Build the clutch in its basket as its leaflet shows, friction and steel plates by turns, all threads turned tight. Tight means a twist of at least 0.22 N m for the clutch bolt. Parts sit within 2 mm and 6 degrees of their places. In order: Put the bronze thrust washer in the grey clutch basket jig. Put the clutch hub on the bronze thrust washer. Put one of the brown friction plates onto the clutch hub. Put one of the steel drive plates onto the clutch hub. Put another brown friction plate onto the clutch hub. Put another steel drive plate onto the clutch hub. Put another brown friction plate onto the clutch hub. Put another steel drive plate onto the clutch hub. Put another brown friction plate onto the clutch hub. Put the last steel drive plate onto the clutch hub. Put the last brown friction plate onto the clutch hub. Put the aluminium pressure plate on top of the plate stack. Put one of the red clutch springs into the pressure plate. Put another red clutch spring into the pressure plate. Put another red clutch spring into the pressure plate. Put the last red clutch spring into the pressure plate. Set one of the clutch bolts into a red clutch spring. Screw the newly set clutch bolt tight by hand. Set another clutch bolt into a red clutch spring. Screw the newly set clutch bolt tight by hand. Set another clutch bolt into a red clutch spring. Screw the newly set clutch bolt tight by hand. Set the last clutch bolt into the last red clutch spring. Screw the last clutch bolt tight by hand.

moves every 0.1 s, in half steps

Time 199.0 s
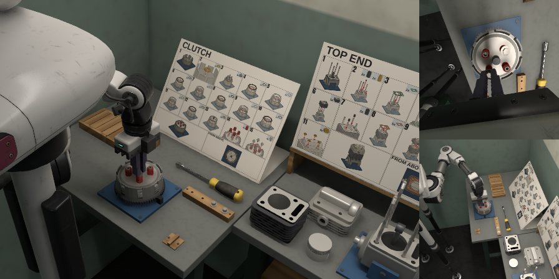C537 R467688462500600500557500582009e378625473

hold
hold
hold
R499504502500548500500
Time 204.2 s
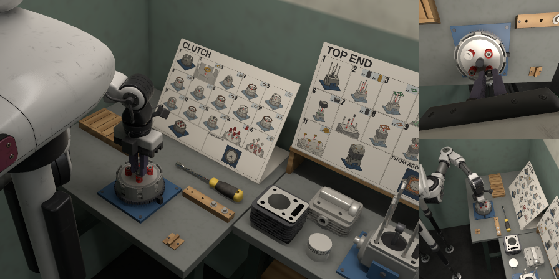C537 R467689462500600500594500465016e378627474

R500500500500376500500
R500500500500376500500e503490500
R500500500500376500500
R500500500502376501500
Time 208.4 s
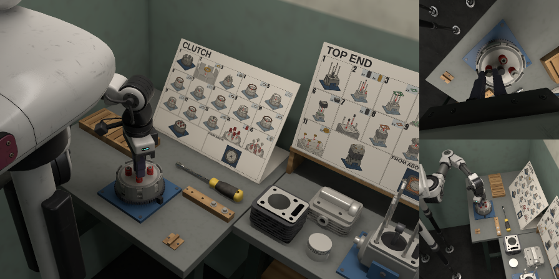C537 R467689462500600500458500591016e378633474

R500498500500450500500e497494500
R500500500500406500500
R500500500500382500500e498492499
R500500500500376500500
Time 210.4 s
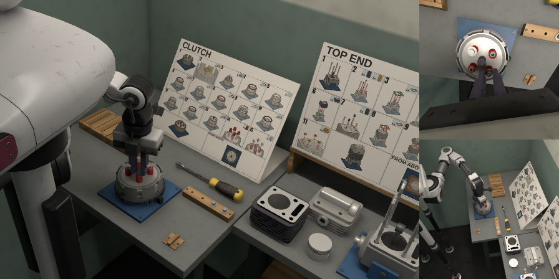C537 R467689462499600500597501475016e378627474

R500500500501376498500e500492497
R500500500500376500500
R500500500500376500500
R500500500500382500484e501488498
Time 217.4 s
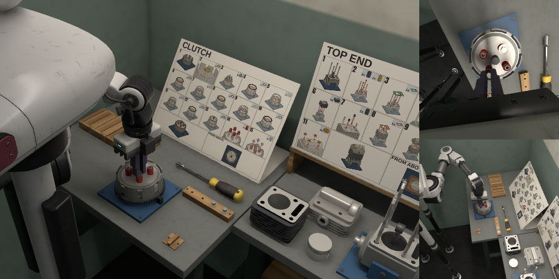C537 R467689462500600500566500576009e378625474

R500500500500622500500
R500500500499624502500
R500500500499624502500e503506502
R500500500497624500500
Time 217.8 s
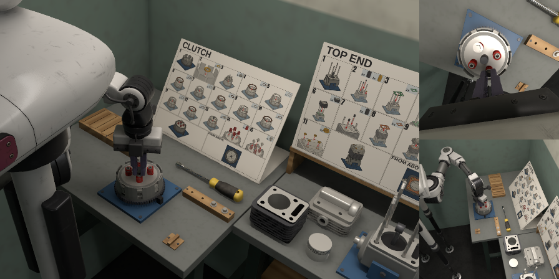C537 R467689462500600500599500488009e378627474

R500500500498624499500e498508499
R500500500500624500500
R500500500500624500500
R500500500500626500500e500506500
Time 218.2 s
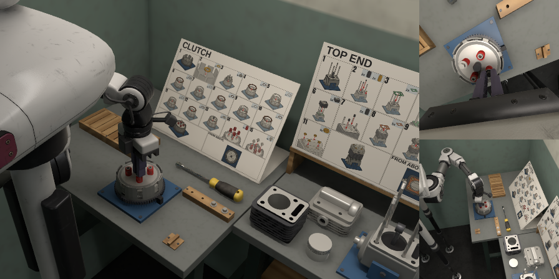C537 R467689462500600500555500417009e378629474

R500500500500626500500
R500500500500624500500e500502500
R500500500499624502500
R500500500499624502500
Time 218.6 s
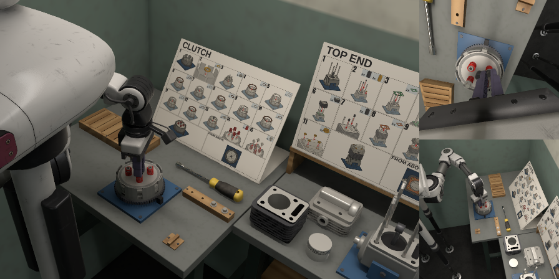C537 R467689462500600500471500404009e378630474

R500500500500624500500e500506500
R500500500498624499500
R500500500498624499500e497500498
R500500500500624500500
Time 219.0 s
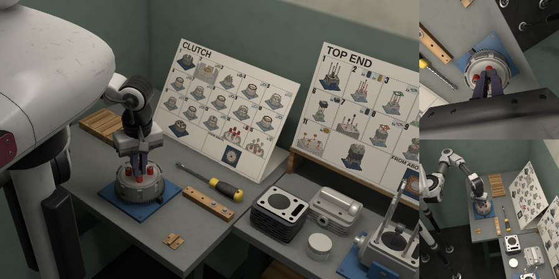C537 R467689462500600500413500450009e378631474

R500500500500626500500
R500500500500626500500e500506500
R499500502500624500500
R500500500500624500500e500502500
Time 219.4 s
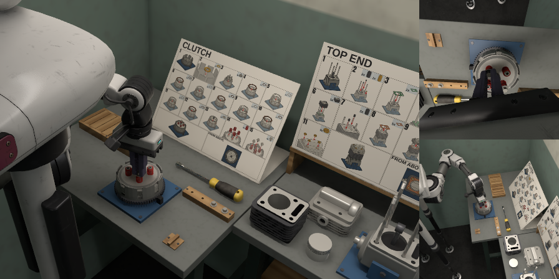C537 R467689462500600500406500535009e378632474

R500500500499624502500
R500500500499616502510e503500502
R500500500500576500507
R500500500500532500500
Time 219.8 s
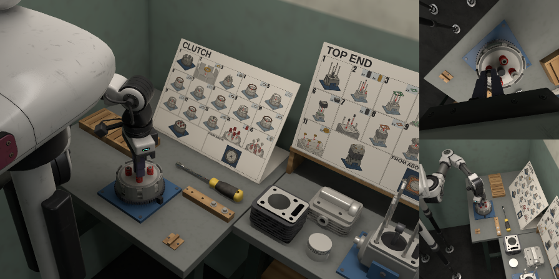C537 R467689462500600500457500590017e378632474

hold
R500500500500492500500
R500500500500454500500
R500498500500410500500e496494499
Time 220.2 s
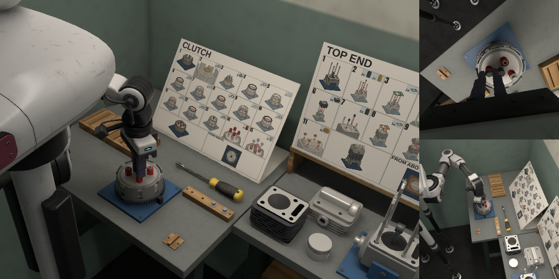C537 R467689462500600500440500580016e378632474

R500498500500386500500
R500500500500380500500
R500500500500380500500e498492499
R499500502502380501500
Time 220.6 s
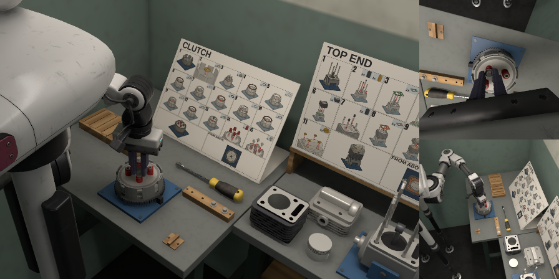C537 R467689462500600499402500520016e378631474

R500500500502382501500
R500500500500382500500
R500500500500380500500
R500500500502380501500e499494502
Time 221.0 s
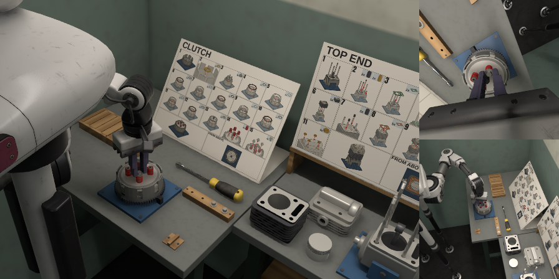C537 R467689462500600500426500432016e378631474

R501500498502380501500
R500500500500382500500e501486498
R500500500500382500500
R500500500502380501500
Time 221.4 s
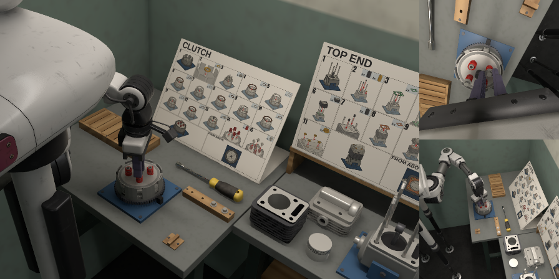C537 R467689462500600500500500400016e378629474

R500500500502380501500
R500500500500380500500
R500500500501380498500e497494498
R500500500500380500500
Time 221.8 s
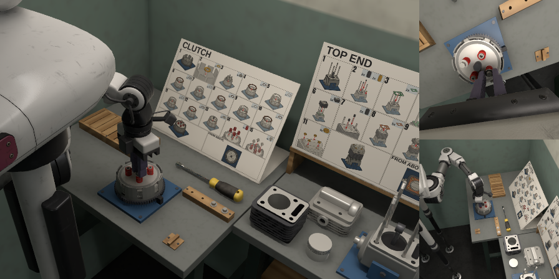C537 R467689462500600500568500426016e378628474

R500500500500382500500
R500500500500388500484e498492499
R500500500502428501500
R500500500500470500500
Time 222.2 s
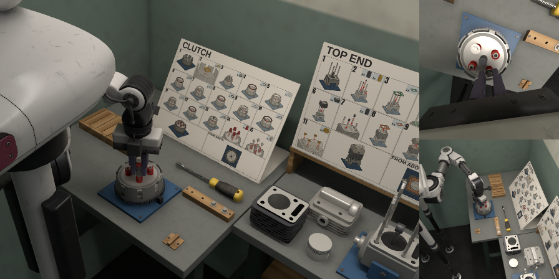C537 R467689462499600500600501491016e378626474

hold
hold
hold
hold
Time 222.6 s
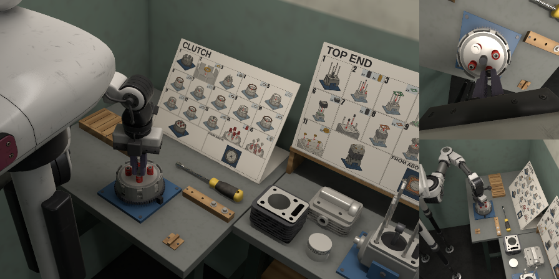C537 R467689462500600500600500491009e378627474

hold
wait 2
R500500500500548500500
R500500500500596500500e502506501
R500500500500622500500
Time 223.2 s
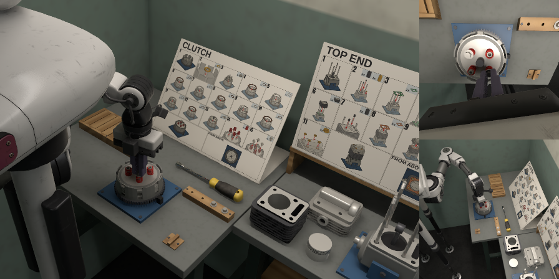C537 R467689462500600500587500451009e378628474

R500500500500624500500e504502501
R500500500500624500500
R500500500500624500500
R500500500500624500500e497504500
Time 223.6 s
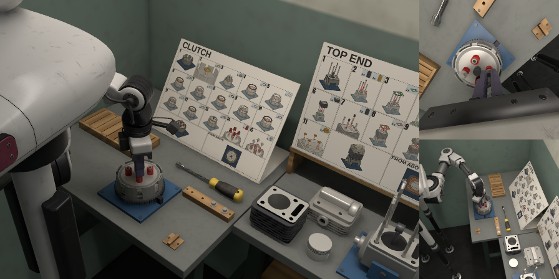C537 R468689462500600500530500405009e378629474

R500500500500624500500
R499500502500624500500
R499502502500624500500e503504500
R499504502500624500500
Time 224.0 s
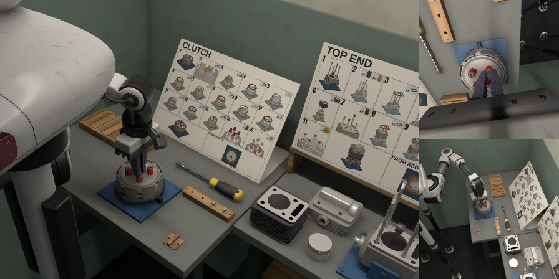C537 R468689462500600500437500422009e378630474

R499508502500624500500
R499512502500624500500e503506500
R500516503500624500500e502506501
R500522503500624500500e504506501
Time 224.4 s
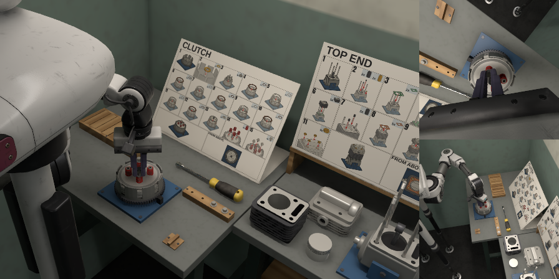C537 R467690462500600500400500498009e378631474

R500524503500624500500e502510501
R500526503500624500500e500508500
R499528504499624502500e497512500
R499528504499620502500e500510500
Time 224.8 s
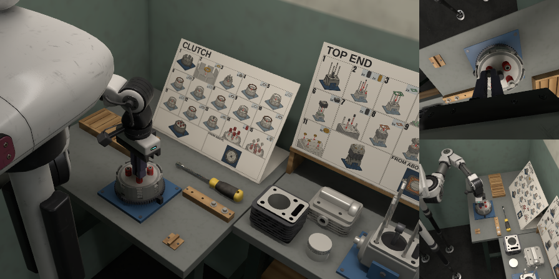C537 R467690462500600501434500575009e378631474

R499528504497614500500e498510499
R499528504497604500500e498508499
R499528504497588500500e498510499
R501528506500556500500e498512499
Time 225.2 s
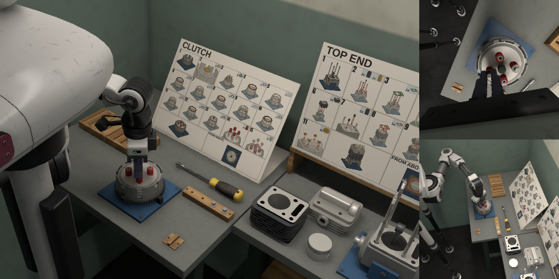C537 R467690462500600500493500600010e378630474

R502528504500524500500e500510500
hold
hold
R502514504497478500500
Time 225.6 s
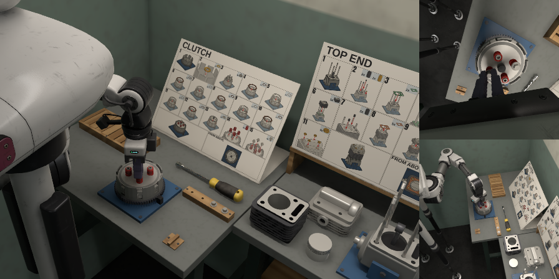C537 R467690462500600501499499600010e378630474

R502502504497460500510
R502500504500466500506
R500500503
R500500503500494500500
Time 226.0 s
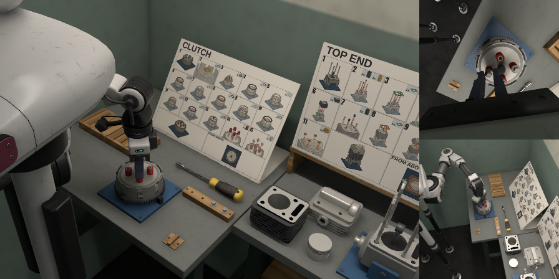C537 R467690462500600500480500598018e378630474

hold
R500502500500498500500
hold
hold
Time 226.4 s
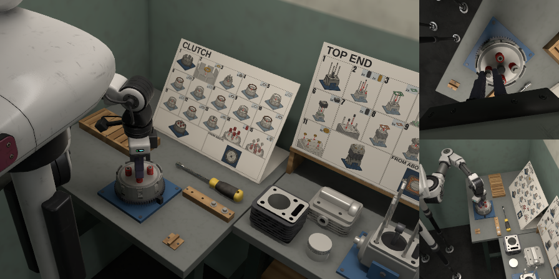C537 R467690462500600500479500598016e378630474

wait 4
R500490500
R501478498500498500503
R510466497500484500503
R520466497500468500503
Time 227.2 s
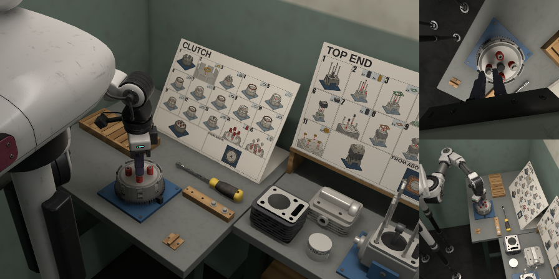C537 R468687462500600500477500597016e379628474

R535478496500444500500e540472524
R547496497500422500500e555474530
R558510495500406500500e566482535
R562518493500398500500e570492536
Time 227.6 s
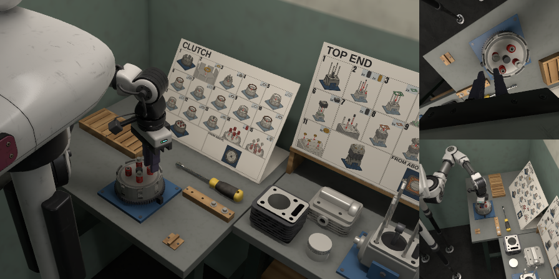C537 R477684461500600500432500573019e389624480

R562522493500396500500e573496532
R562522493500396500500e571496528
R562522493500394500500
R563522491503394500500
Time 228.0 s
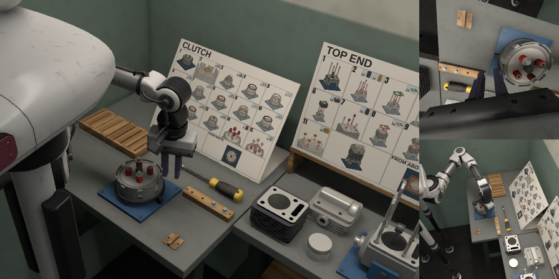C537 R490688460500600499400500508019e404623486

R563522491503394500500
R563522491500396500500e570502516
R563522494500396500500
R562522493500396500500
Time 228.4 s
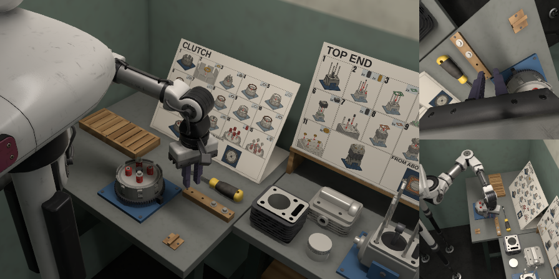C537 R502693458499600499420499439019e419624489

R560522492501398498500
R555526492501404498500e558514505
R545530495500424500500e550512502
R532532496500446500500
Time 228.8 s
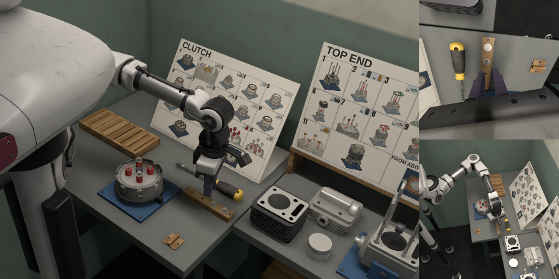C537 R514698457500600500473500404019e431627490

R517528497500470500500
R507520500501486498500
hold
R500504500
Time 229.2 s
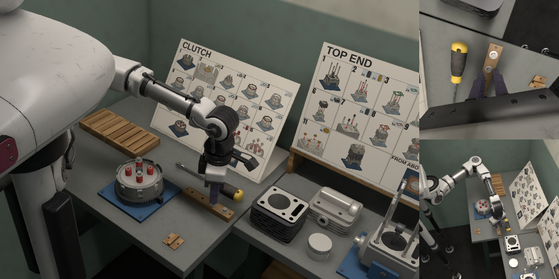C537 R516703456500600500488500401019e434630491

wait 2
R500504500500502500497
R500510500
R500516500
R500520500
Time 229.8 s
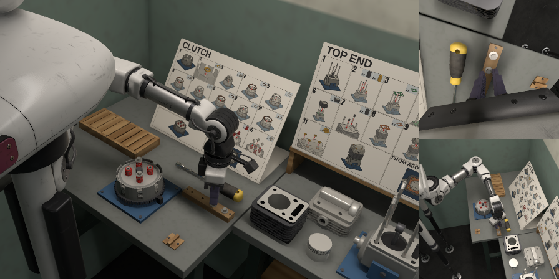C537 R516705456500600500487500401016e434631491

R499518502
R499514502
hold
hold
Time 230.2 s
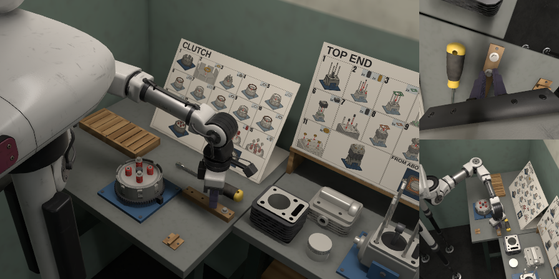C537 R516707457500600500487500401016e434632491

hold
R500500500500500500484
hold
hold
hold
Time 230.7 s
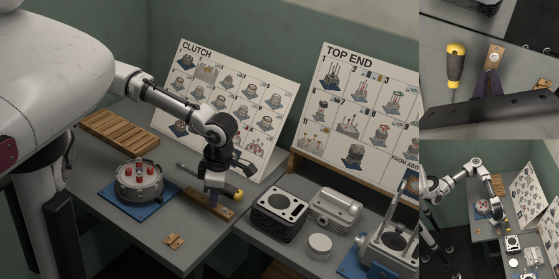C537 R516707457500600500487500401009e434632491

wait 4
R500498500
R500494500
R500486500
R500478500500498500500
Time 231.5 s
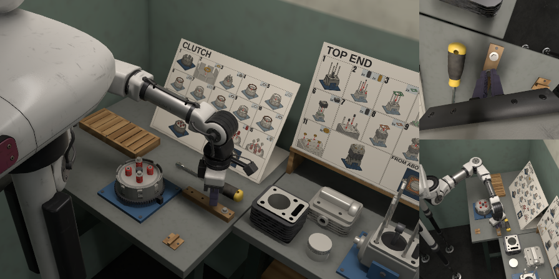C537 R516706457500600500487500401009e434632491

R494468501500494500500
R489460502500484500500e486476500
R477454505500464500500e471470499
R461456509499444502500e458470497
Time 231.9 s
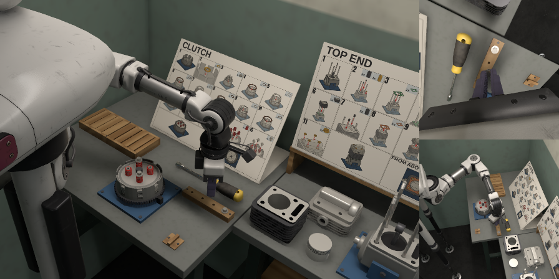C537 R512697457500600500504500400009e430627491

R445464512499422502500e436478496
R433472514500406500500e425476491
R429474513500398500500
R428476515499396502500
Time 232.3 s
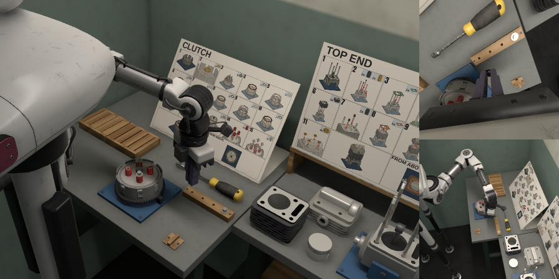C537 R499691460501600500564500424009e416622489

R430474516499396502500
R428476515499396502500e418472473
R428476515500398500500e420470467
R428476515500396500500e419470462
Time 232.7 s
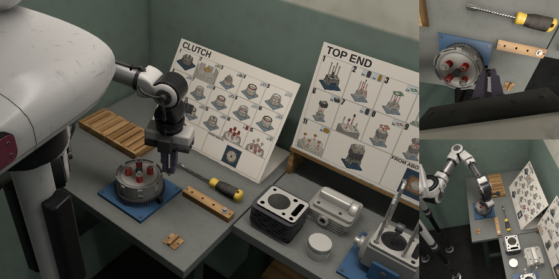C537 R486687463500600500597499477009e399618484

R431476514499396502500e421474458
R430476516499396502500e426472452
R428476515499396502500e425474446
R431478514502398501500e428470443
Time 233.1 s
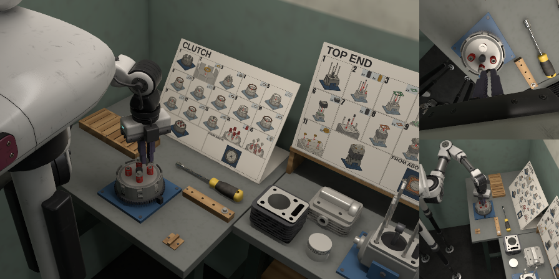C537 R470681466500600499583500556009e382612474

R437490512502408501500e440476447
R447504512499424502500e451484455
R464520509499446502500
R479530505500468500500
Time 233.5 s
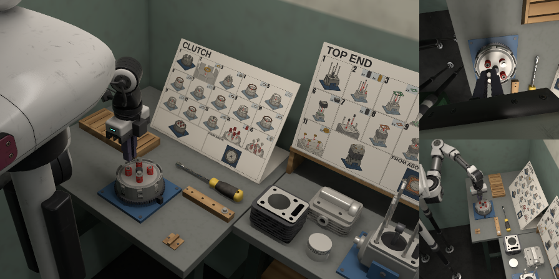C537 R461683468500600499547501588009e372609465

R490528500500486500500
R497520500
hold
hold
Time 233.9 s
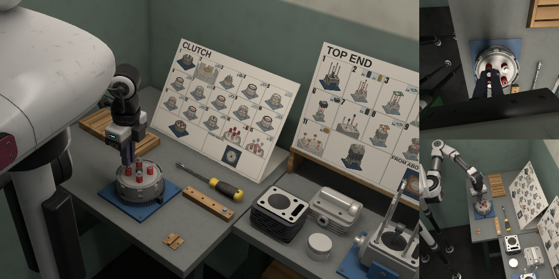C537 R460686468500600499544501590009e371611465

hold
R499502502
R497504500503500500500
R497508500
R498512499
